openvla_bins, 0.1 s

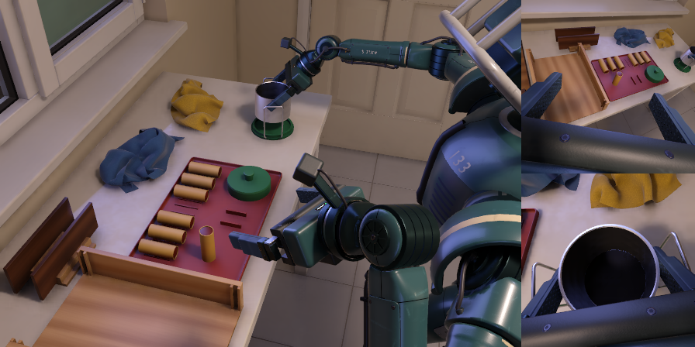R 31 -217 1493, -71 54 45, 1 -63 78, 101. L 17 57 699, -57 -2 82, 74 -45 50, 110. Base. Camera 1669, 0 -78 -62

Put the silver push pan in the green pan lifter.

128 131 131 128 128 128 213 128 128 128 128 128 128 255 128 128 128
